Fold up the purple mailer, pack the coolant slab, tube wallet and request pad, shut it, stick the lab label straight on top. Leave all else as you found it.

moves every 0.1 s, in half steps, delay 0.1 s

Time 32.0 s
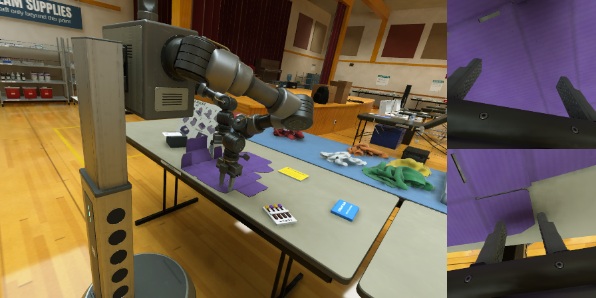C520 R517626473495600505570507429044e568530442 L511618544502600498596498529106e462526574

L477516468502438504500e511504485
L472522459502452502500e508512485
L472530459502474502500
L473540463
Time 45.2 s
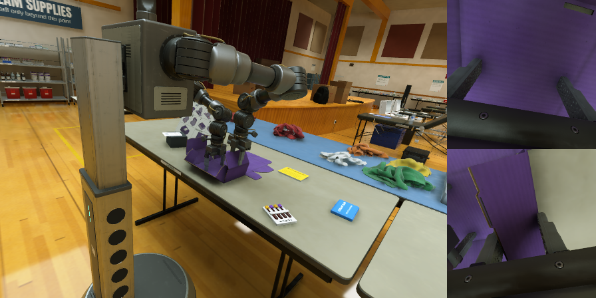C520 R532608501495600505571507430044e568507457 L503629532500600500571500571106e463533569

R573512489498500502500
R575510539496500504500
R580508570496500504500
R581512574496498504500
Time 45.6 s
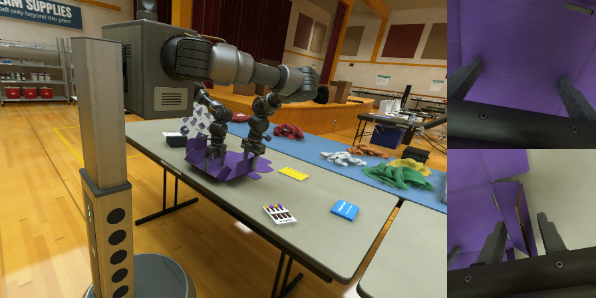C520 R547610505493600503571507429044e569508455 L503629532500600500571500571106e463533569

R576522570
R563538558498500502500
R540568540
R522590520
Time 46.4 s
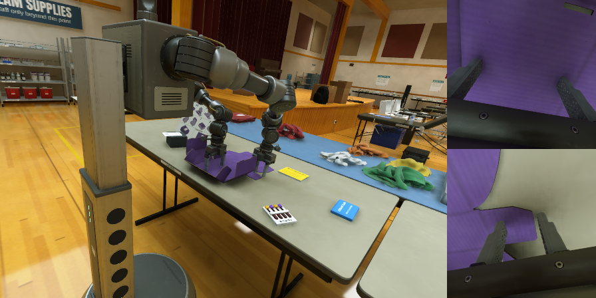C520 R561626518491600501571507430044e559520468 L503629532500600500571500571106e463533569

R502514502
R500524502
R498522504
R500512504
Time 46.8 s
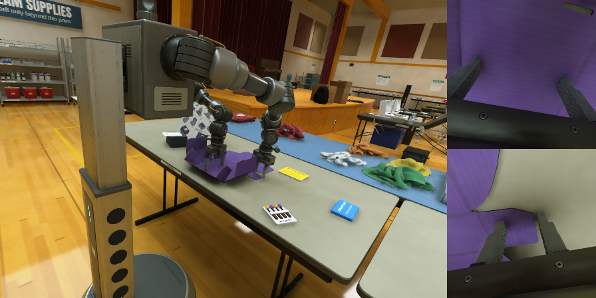C520 R561629518492600502571507430044e558522469 L503629532500600500571500571106e463533569

R497506508
R493504511
R493500511
R495492510
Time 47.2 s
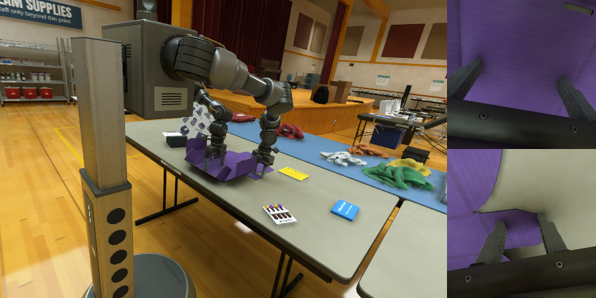C520 R560629519492600501571506430045e557522470 L503629532500600500571500571106e463533569

R493476511e506476503
R489464513
R482456520
R475452528
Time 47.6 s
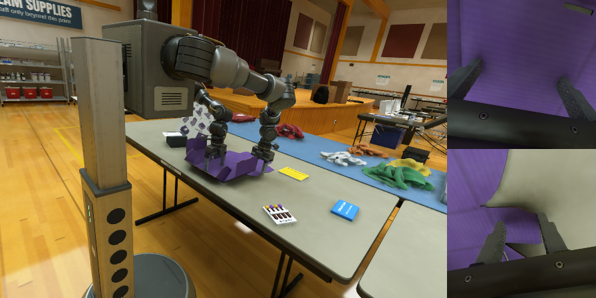C520 R559622520493600501571506429045e559516470 L503629532500600500571500571106e463533569

R464454539
R457462546
R448476555
R444492559
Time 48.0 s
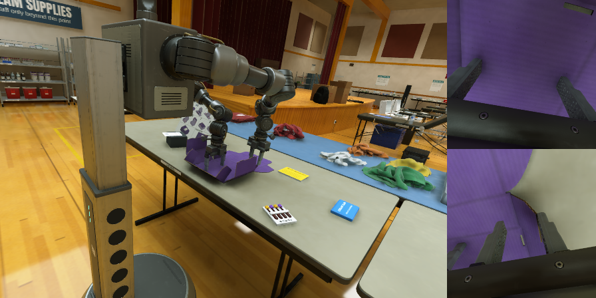C520 R551612528493600501570505429045e556510475 L503629532500600500571500571106e463533569

R444512559
R449530553
R460550544
R468562535
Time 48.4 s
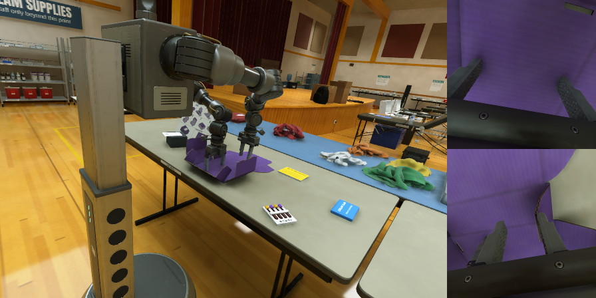C520 R540613538492600501571507430043e549512483 L503629532500600500571500571106e463533569

R477568528
R482560522
R489548513
R497524506
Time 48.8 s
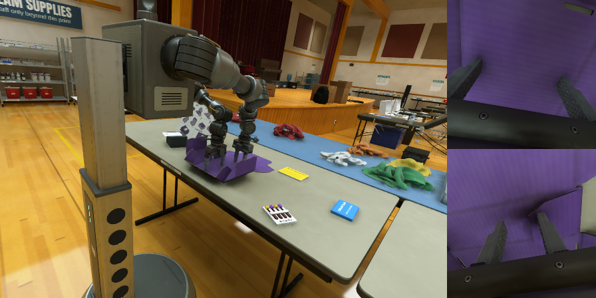C520 R535626543491600501571507430044e538523490 L503629532500600500571500571106e463533569

R515484493
R526452480500500502460
R537428469500500502460
R543424466500500500460
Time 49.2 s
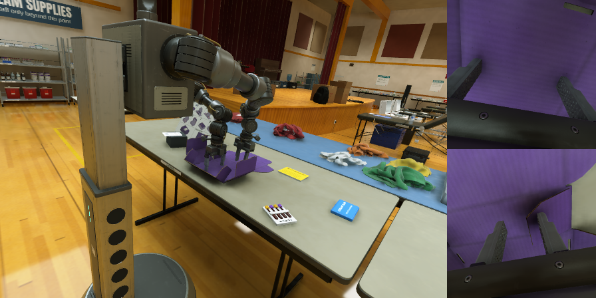C520 R538620540492600501571507430037e541520488 L503629532500600500571500571106e463533569

R561440472498500496470
R576466483497500492500
R575500493497500490500
R562528498499500490500
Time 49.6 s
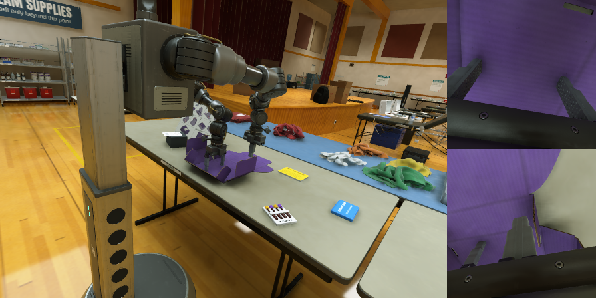C520 R554609535497600500571502430000e551510481 L503629532500600500571500571106e463533569

R535546495501500494500
R511546493502500496500
R495530489503500494500e507506489
R491508489505500494500
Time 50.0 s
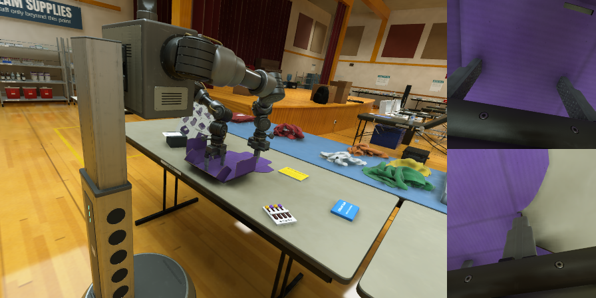C520 R557617533502600502571500430000e551514481 L503629532500600500571500571106e463533569

R489496489507500495500
R489492489507500495500
R485488487507500493500
R482486482509500493500
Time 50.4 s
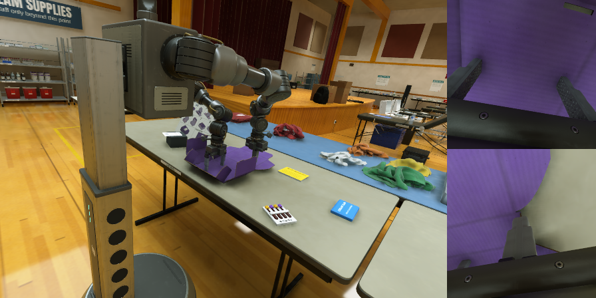C520 R555615531507600507571500429000e555512477 L503629532500600500571500571106e463533569

R476484478509500493500
R473484471509500493500
R467486465511500489500
R463488462513500485500
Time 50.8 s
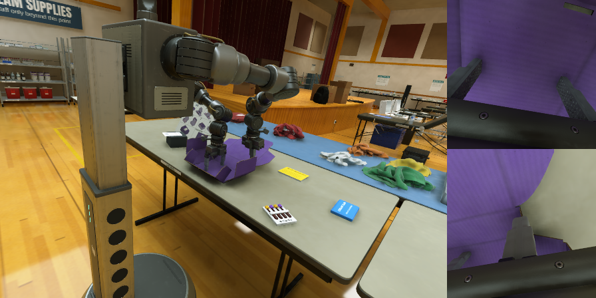C520 R550610526517597517571500429000e561508469 L503629531500600500571500570106e463533569

R460496460515500485500
R460504458515500485500
R462514458513500487500
R465520463511500489500
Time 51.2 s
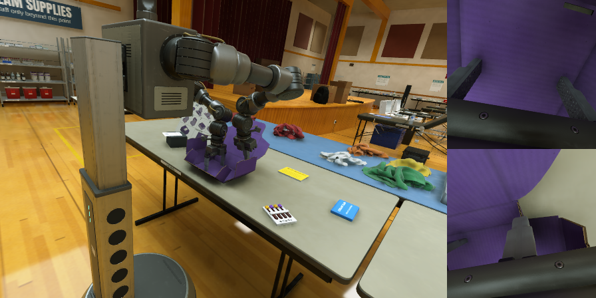C520 R542608517529591529571500429000e563509466 L503629531500600500571500570106e463533569

R471524469507498493500
R478526478505498494500e489524511
R489520489
hold
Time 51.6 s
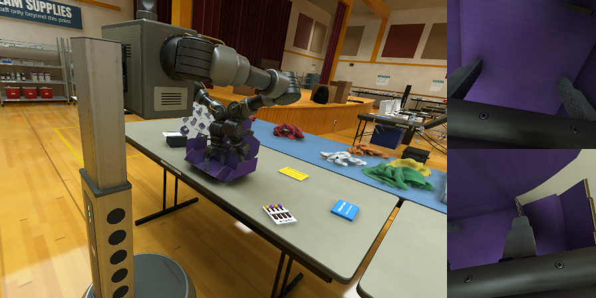C520 R536611512533588534571500430000e561513468 L503629531500600500571500570106e463533569

hold
L488480495500500500460
R502510500 L475438490500500500460e501452526
L458414494500500498460e504414539
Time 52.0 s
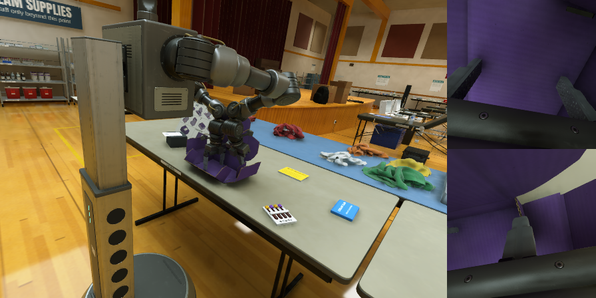C520 R536611512533588534571500430000e561513468 L500623530500600500571500570094e463529571

L436416502500500500460e496410544
L423426509500500502465e488416541
L420436514e480424540
L425460529e464454545
